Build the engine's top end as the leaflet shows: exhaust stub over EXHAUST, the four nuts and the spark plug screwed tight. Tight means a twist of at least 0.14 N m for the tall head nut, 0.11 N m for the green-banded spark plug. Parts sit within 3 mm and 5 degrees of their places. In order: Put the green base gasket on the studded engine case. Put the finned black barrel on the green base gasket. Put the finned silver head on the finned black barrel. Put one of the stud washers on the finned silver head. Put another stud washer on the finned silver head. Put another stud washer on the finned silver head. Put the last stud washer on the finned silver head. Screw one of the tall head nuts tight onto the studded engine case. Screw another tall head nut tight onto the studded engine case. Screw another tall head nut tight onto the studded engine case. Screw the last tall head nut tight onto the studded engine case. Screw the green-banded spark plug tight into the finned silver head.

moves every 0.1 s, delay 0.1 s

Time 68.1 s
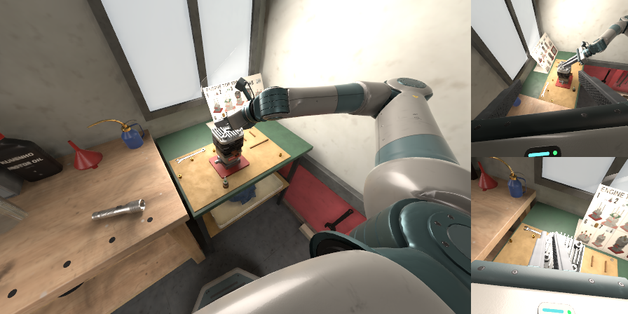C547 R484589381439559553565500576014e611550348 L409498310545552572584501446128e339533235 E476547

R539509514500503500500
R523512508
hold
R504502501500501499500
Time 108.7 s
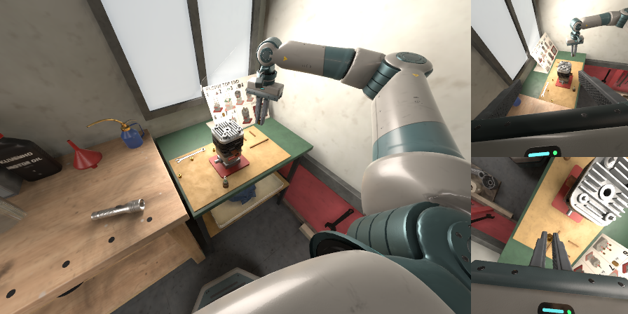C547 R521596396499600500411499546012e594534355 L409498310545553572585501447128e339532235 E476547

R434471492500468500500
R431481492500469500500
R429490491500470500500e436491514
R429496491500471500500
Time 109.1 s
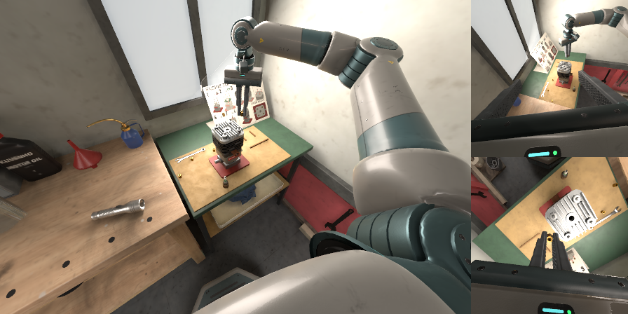C547 R499587394500600499401500512012e575530361 L409498310545553572585501447128e339532235 E476547

R438503492501475500500
R453513493501481501500
R471517495501488501500
R486512497
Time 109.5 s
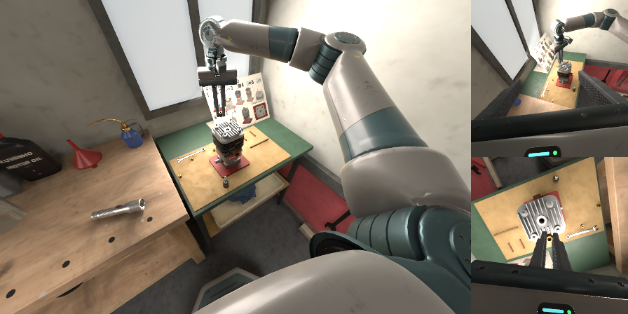C547 R480589392501600500401501485012e560530363 L409498310545552572585501447128e340532235 E476547

hold
hold
hold
hold
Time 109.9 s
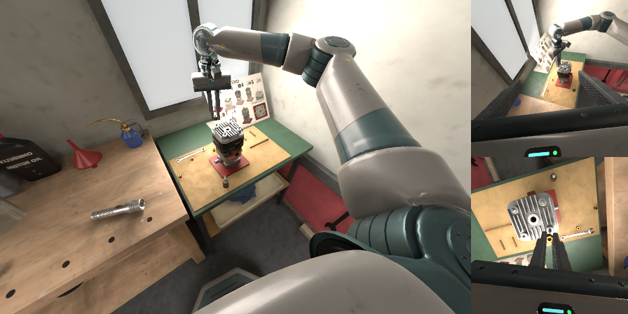C547 R478591391500600500402500481012e558531364 L409498310545552572584501446128e340532235 E476547

hold
hold
R502500500
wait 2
R502502497
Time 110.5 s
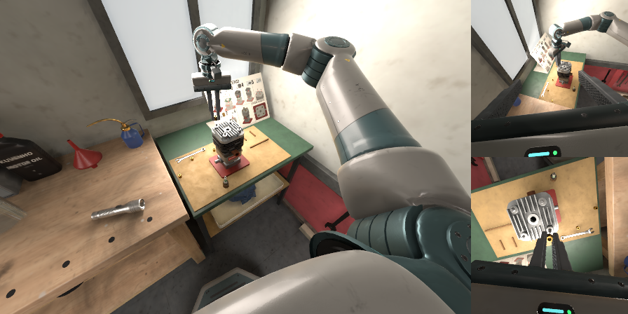C547 R478592392500600500402500481012e558531364 L409498310545552572584501446128e340532235 E476547

R503505494
R503507494
R502507495
hold
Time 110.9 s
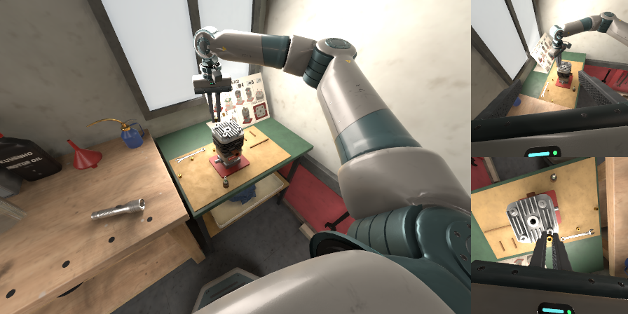C547 R478594390500600500402500481012e560532364 L409498310545552572584501446128e340532235 E476547

hold
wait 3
R502500499
R501501499
R501502499
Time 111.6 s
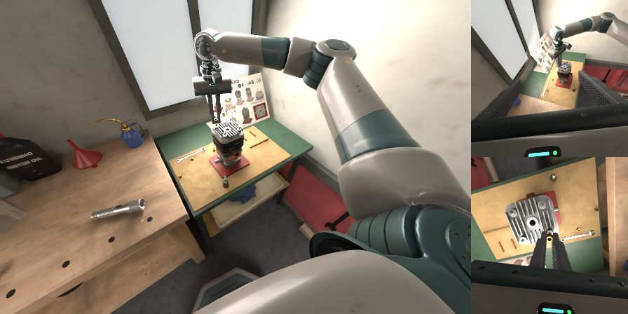C547 R478595390500600500402500481012e560533364 L409498310545552572584501446128e340532235 E476547

R501504499
R501505499
R501506499
R501505500
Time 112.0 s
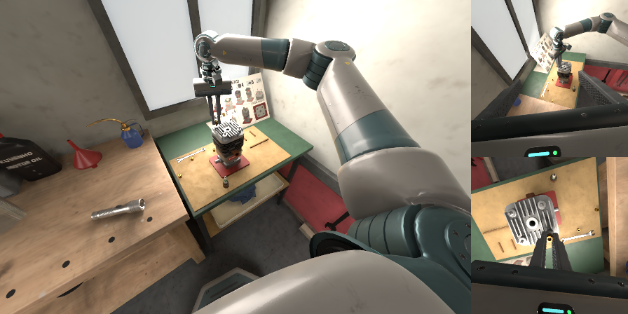C547 R478596390500600500402500481012e560534364 L409498310545552572584501446128e340532235 E476547

R501504500
R502503500
R502502500
hold
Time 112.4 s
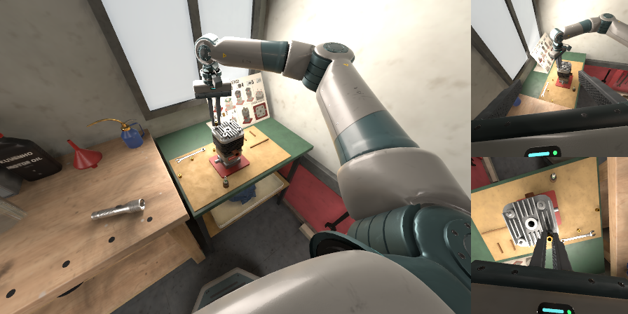C547 R478597390500600500402500481012e560534364 L409498310545552572584501446128e340532235 E476547

hold
R502502500500523500500
R502502500500545500500e497497500
R502502500500563500500
R502502500500569500500
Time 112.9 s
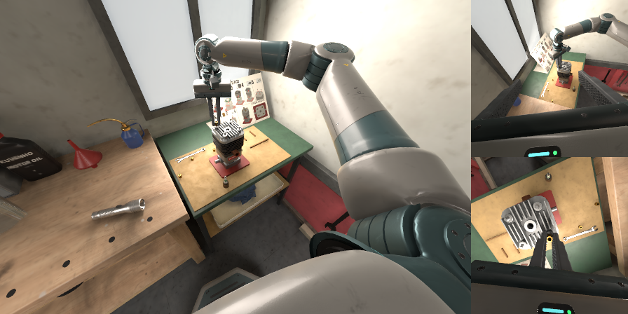C547 R478597390500600500400500510012e560533364 L409498310545552572584501446128e340532235 E476547

R502503500500571500500
R502503500500572500500e499495499
R502503500500572500500
R502503500500573500500
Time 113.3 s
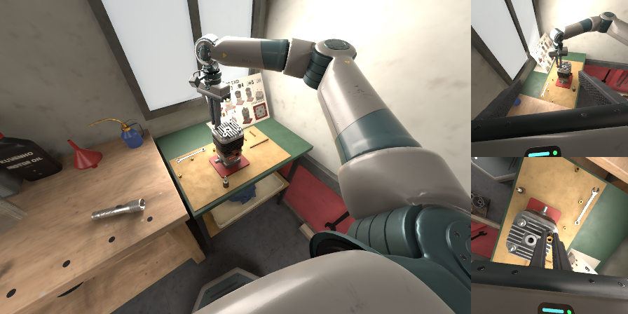C547 R478597390500600500437500578012e560531364 L409498310545552572584501446128e340532235 E476547

R502503500500573500500
R502503500500573500500e497494499
R502503500500572500500
R502503500500572500500
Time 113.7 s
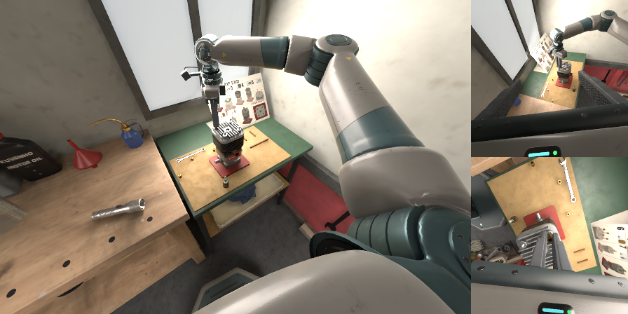C547 R478597390500600500513500599012e559529363 L409498310545552572584501446128e340532235 E476547

R502503500500572500500
R502503500500573500500
R502503500500573500500e496493499
R502503500500573500500
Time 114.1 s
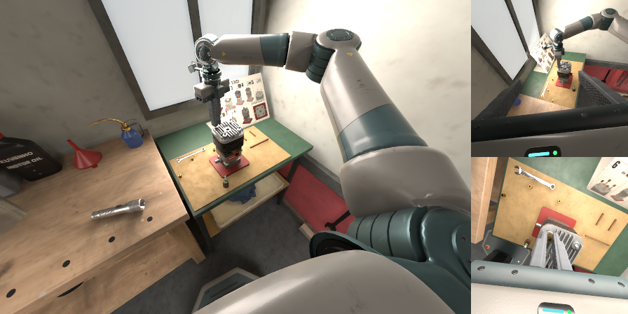C547 R478597390500600500581500559012e559527363 L409498310545552572584501446128e340532235 E476547

R502503500500573500500
R502503500500573500500
R502503500500572500500e496491498
R502503500500572500500
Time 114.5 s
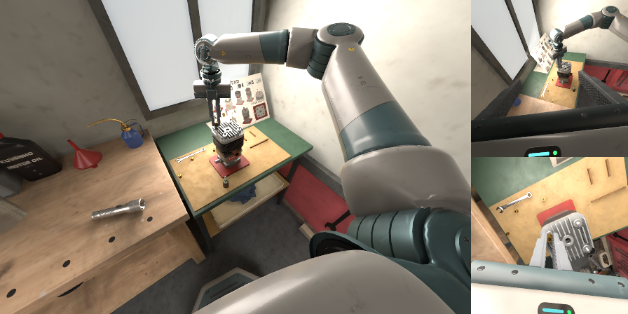C547 R478598390500600500598500482012e559524362 L409498310545552572584501446128e340532235 E476547

R502503500500572500500
R502503500500573500500
R502503500500573500500
R502503500500569500500e495490497
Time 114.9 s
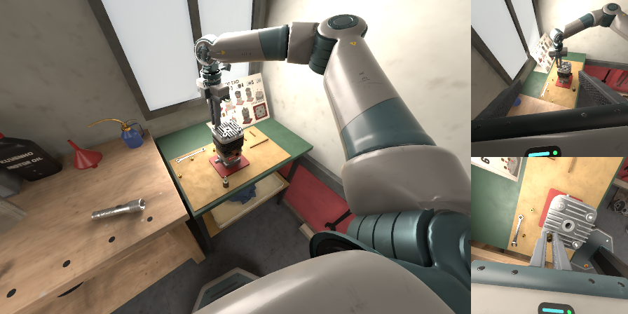C547 R478598390500600500563500422012e558521362 L409498310545552572584501446128e340532235 E476547

R502503500500550500500
R502503500500529500514
R502503500500512500509
R502502500500500500500
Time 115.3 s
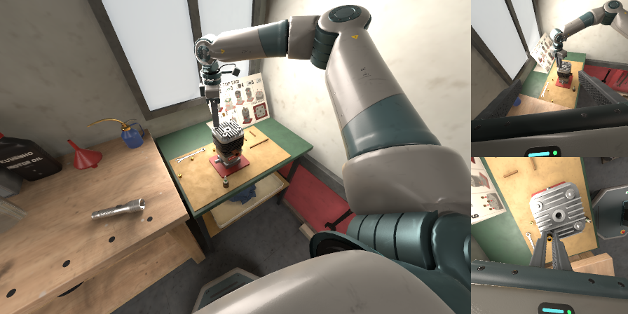C547 R478598390500600500505500400026e558518361 L409498310545552572584501447128e340532235 E476547

R502499499500478500500
R502498498500456500500
R501498498500440500500
R501499499500433500500
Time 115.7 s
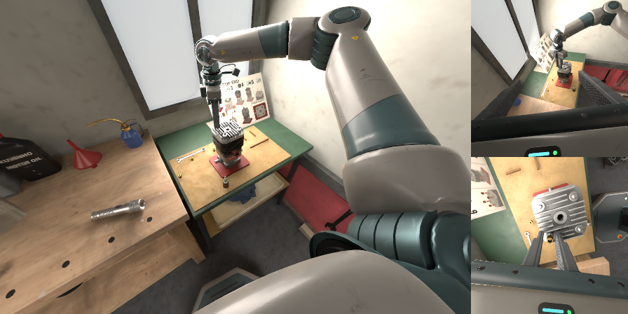C547 R478598390500600500532500405021e558520361 L409498310545552572584501446128e340532235 E476547

R501499500500430500500
R501500500500429500500
R501499499500429500500e498510503
R501499499500429500500
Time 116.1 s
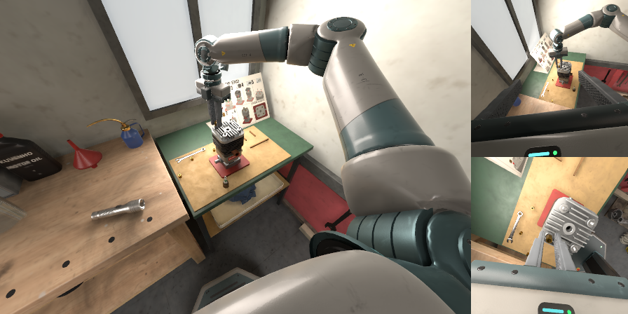C547 R478598390500600500590500456021e559524362 L409498310545552572584501446128e340532235 E476547

R502499499500428500500
R501499499500428500500
R501499499500428501500
R501499499500429501500e499508502
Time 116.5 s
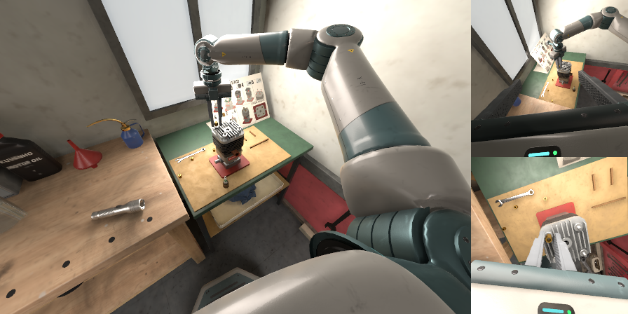C547 R478598390501600500594499534021e559527363 L409498310545552572584501446128e340532235 E476547

R501499500500429500500
R501498499500429500500
R501499499500428500500
R501499499500428500500
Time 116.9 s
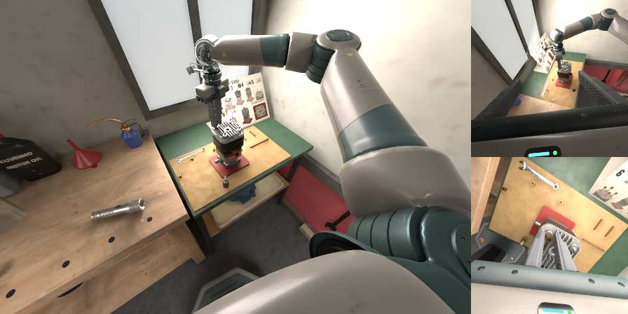C547 R478598390500600500550500587021e559528363 L409498310545552572584501446128e340532235 E476547

R501499499500429500500e500507501
R501499499500429500500
R501499499500429500500
R501499499500428500500
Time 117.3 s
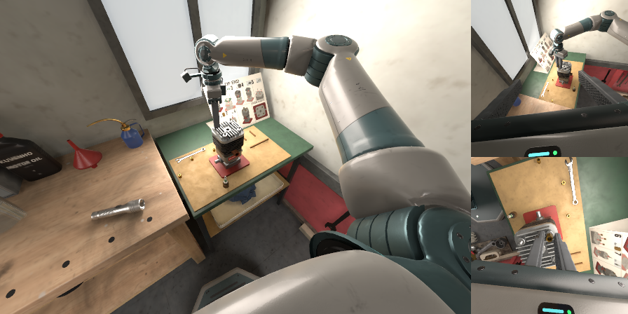C547 R478598390500600500462500593021e560531363 L409498310545552572584501446128e340532235 E476547

R501499499500428500500
R501499500500429500500e498506501
R501499499500429500500
R501499499500429500500
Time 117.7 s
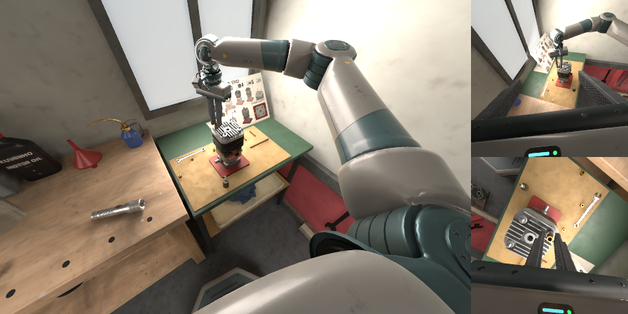C547 R478598390500600500407500537021e560533364 L409498310545552572584501446128e340532235 E476547

R501499499500428500500
R502499499500432500500
R502499500500451500500
R501499500500473500500
